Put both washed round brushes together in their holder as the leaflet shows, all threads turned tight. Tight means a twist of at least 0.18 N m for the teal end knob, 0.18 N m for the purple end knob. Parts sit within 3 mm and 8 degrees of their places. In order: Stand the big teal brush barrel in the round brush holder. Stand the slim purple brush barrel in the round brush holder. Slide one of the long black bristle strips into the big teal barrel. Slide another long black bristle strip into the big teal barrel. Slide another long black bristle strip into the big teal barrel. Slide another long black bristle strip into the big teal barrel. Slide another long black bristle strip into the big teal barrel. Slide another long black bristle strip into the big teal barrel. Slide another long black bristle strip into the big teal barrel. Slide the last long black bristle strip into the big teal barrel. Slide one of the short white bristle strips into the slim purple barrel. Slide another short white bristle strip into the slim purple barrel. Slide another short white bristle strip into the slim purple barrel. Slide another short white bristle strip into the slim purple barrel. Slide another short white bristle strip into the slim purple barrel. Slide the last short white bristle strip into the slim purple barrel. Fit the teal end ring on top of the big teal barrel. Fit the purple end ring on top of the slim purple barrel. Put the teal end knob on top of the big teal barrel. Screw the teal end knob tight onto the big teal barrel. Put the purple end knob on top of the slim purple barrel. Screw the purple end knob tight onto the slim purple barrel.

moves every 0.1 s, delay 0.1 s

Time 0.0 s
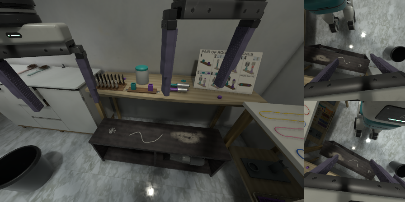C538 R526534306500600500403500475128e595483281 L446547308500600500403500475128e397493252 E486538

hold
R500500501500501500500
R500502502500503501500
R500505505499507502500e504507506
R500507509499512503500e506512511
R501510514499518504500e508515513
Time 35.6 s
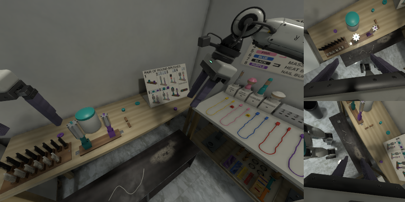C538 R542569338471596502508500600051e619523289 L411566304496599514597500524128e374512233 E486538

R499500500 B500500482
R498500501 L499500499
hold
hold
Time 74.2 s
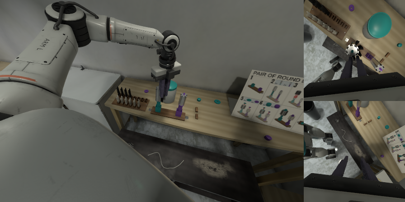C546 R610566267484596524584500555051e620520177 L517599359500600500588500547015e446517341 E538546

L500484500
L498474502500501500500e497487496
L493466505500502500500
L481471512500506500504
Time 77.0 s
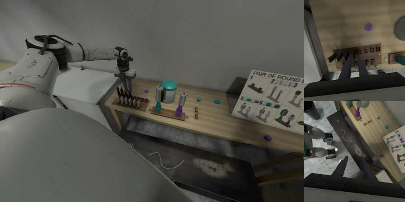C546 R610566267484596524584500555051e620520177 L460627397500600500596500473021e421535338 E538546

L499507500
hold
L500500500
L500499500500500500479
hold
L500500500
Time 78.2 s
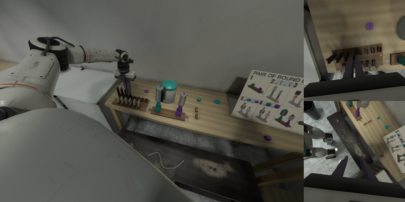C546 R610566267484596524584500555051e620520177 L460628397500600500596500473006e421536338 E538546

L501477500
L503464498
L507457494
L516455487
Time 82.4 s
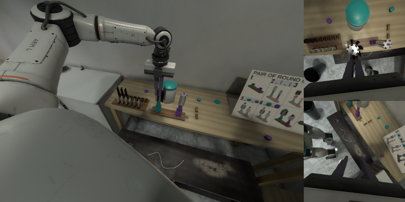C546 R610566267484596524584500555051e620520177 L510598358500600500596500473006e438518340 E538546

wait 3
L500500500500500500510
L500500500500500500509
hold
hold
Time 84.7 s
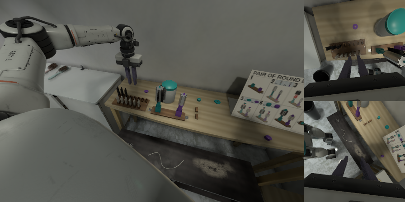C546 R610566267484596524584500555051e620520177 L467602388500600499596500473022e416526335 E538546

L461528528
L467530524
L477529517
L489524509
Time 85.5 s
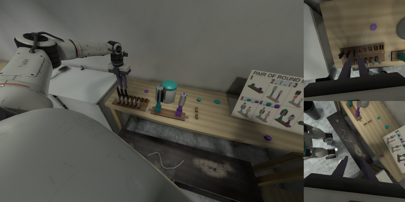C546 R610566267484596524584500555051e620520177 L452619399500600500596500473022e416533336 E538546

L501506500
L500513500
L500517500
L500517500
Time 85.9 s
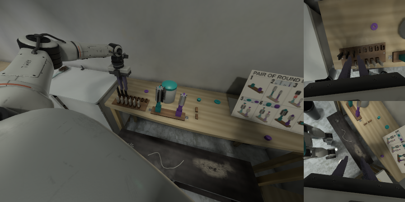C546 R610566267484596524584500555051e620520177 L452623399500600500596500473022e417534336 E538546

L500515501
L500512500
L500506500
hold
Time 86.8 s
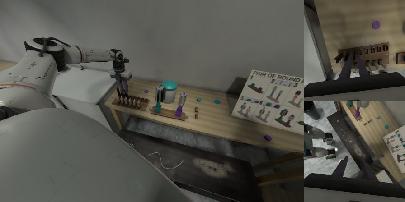C546 R610566267484596524584500555051e620520177 L452628400500600500596500473014e418536337 E538546

hold
hold
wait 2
L500490500
L500477500e496488497
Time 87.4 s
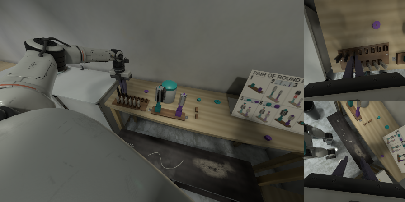C546 R610566266484596524584500555051e620520177 L452627399500600500596500473006e418535337 E538546

L503465498500501500500
L507458495500504500500
L517457487499509500500
L527459480499513500500
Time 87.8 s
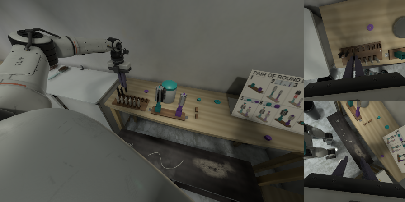C546 R610566267484596524584500555051e620520177 L456610397501600500594500466006e415529335 E538546

L534462476500516501500
L537463474499518501500
L537464473499519500500
L538464473499518499500
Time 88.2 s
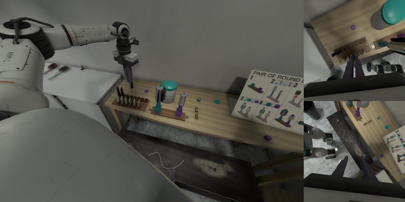C546 R610566267484596524584500555051e620520177 L471593386500600501582501443006e416524334 E538546

L538464473499518500500e515482503
L538465473499518500500e518480503
L537467473499518500500
L537471473499517500500
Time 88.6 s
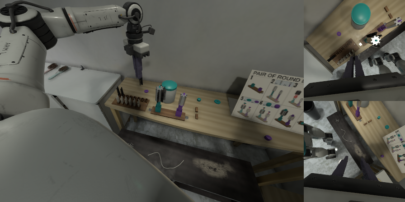C546 R610566267484596524584500555051e620520177 L488578374500600500563500423006e423516336 E538546

L536483475500514500500
L533496477500510500500
L525504482499506500500
L518506488499503499500
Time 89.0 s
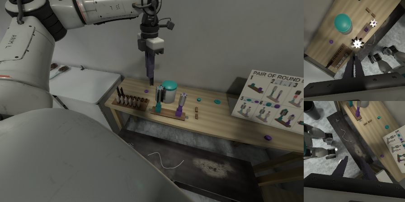C546 R610566267484596524584500555051e620520177 L501574364499600500550501413006e432513337 E538546

L509505493
hold
L500500500
hold
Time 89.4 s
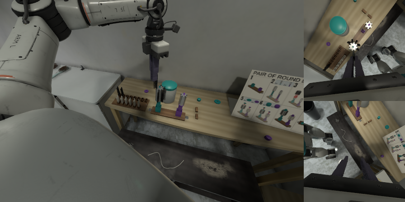C546 R610566267484596524584500555051e620520177 L504575362500600500549500413006e433513338 E538546

hold
L500502501
L500504501
L500505500
L500505500
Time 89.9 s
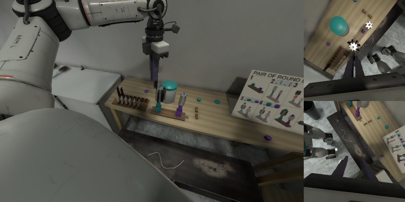C546 R610566267484596524584500555051e620520177 L504576362500600500549500413006e433514338 E538546

L500505500
L500504500
L499503500
L499501500
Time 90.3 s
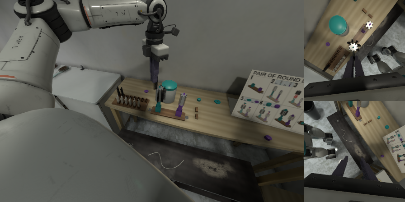C546 R610566267484596524584500555051e620520177 L504578362500600500549500413006e433514338 E538546

L500500500
hold
L500502500
L500511500e499500500
L500521500
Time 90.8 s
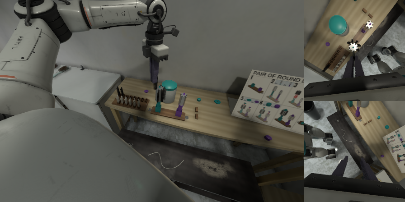C546 R610566267484596524584500555051e620520177 L504579362500600500549500413006e433514338 E538546

L500528500
L500532500
L500529500
L500525500
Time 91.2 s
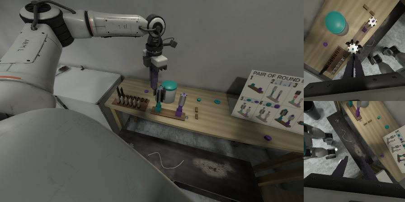C546 R610566267484596524584500555051e620520177 L504592362500600500549500413006e433519339 E538546

L500519500
L500513500
L500506500
L500502500
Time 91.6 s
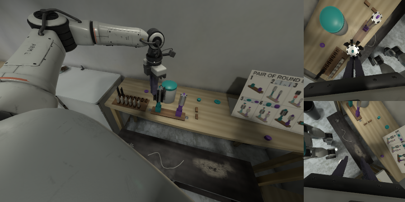C546 R610566267484596524584500555051e620520177 L504599362500600500549500413006e433521340 E538546

hold
hold
L500500500500501500510
L500500500500501500509
L500501500500500500500
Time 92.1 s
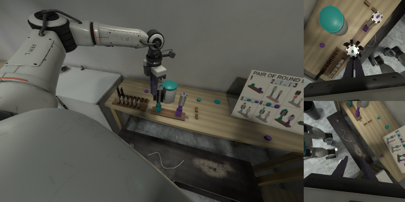C546 R610566267484596524584500555051e620520177 L504599362500600500549500413006e433521340 E538546

hold
L500494500
L500484500
L497473502500499500500
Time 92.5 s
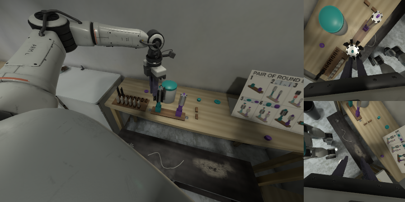C546 R610566267484596524584500555051e620520177 L504598362500600500549500413015e433520340 E538546

L492466505500497500500e494487495
L481473513500493500506e487491494
L466491522500488500500e478502494
L456508529500485500500e473509493
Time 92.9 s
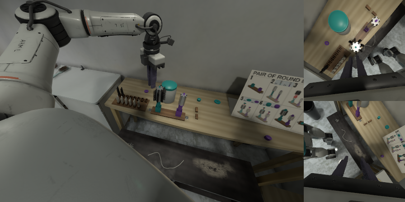C546 R610566267484596524584500555051e620520178 L498586366500600500555500417015e426518338 E538546

L454518531500484500500
L455522530500483501500
L455524529500483501500
L455523529500483500500
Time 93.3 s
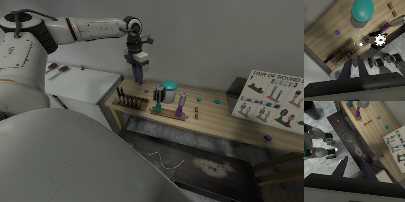C546 R610566267484596524584500555051e620520177 L478594380500600500574500433021e417524335 E538546

L455523530501483500500
L456523530501484501500
L456524529501484501500
L459525527501484500500
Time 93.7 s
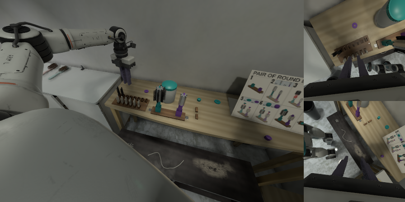C546 R610566267484596524584500555051e620520177 L458604393500600499589500454021e413529334 E538546

L464528524501486500500e504507504
L476527517501490500500e506504504
L489523508501494501500e505504503
L497516502501497501500e502506502
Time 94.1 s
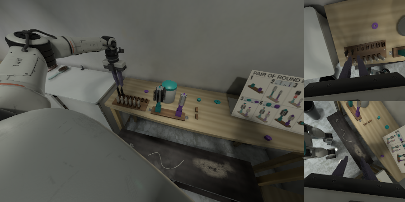C546 R610566267484596524584500555051e620520177 L445616401500600500596500471021e415532335 E538546

L500507501e500503500
L500501501500500500500
hold
hold
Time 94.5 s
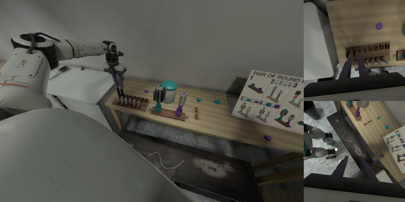C546 R610566267484596524584500555051e620521177 L444619402500600500596500473021e415533335 E538546

L500507499
L499513499
L499517499
L500516500
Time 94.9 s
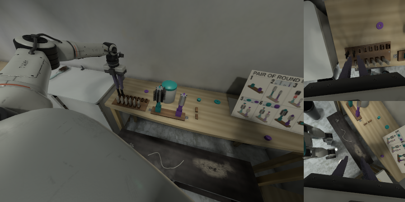C546 R610566267484596524584500555051e620521177 L444623401500600500596500473021e416534336 E538546

L500515500
L500512500
L500507500
hold
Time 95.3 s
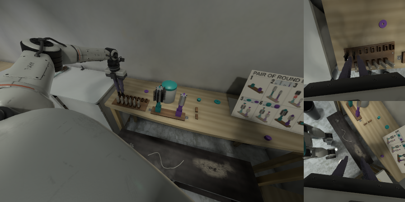C546 R610566267484596524584500555051e620521177 L444629401500600500596500473021e417536336 E538546

hold
L500500500500500500479
hold
hold
hold
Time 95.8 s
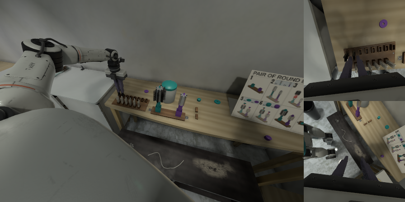C546 R610566267484596524584500555051e620521177 L444629401500600500596500473006e417536336 E538546

hold
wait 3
L500489500
L501477500
L503465498500503500500
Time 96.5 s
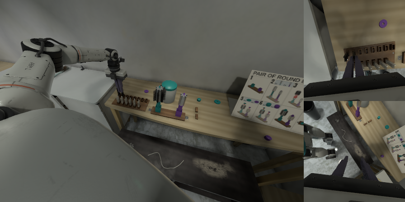C546 R610566266484596524584500555051e620520177 L444625401500600500596500473006e415535335 E538546

L508459495500507500500
L520458489500516500500
L531461483499525500500
L538464479499531500500e505484501
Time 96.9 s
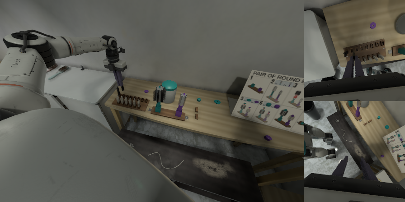C546 R610566267484596524584500555051e620521177 L451608398500600501590500456006e412530333 E538546

L542466478499533500500e508485502
L543467477499534500500e512486504
L543468477499534500500
L542468477500534500500
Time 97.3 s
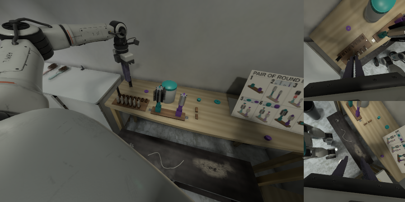C546 R610566267484596524584500555051e620520177 L469593388500600500557500418006e417523335 E538546

L542467476500534500500
L542467477499534500500
L543469477499534500500
L541476478499531500500
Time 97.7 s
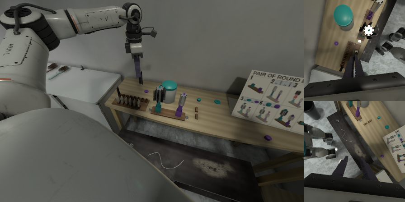C546 R610566267484596524584500555051e620520177 L487579378500600501508501400006e426517337 E538546

L538485479499527500500e525487503
L528498485500518500500
L518506491500509499500
L509507496
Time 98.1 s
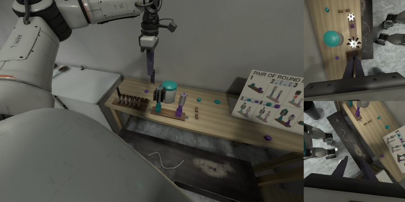C546 R610566267484596524584500555051e619520178 L501574370499600501474500403006e434513338 E538546

hold
L500500499500500500500
hold
hold
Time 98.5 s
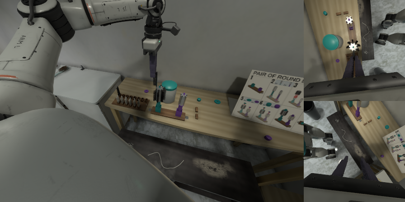C546 R610566267484596524584500555051e620520177 L503575369500600500473500404006e435514338 E538546

L499502501
L499504501
L499506500
L500506500
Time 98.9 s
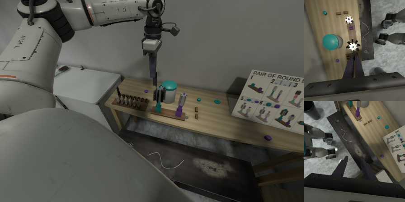C546 R610566267484596524584500555051e620520177 L503576370500600500473500404006e434514338 E538546

L500505500
L500504500
L500503500
hold
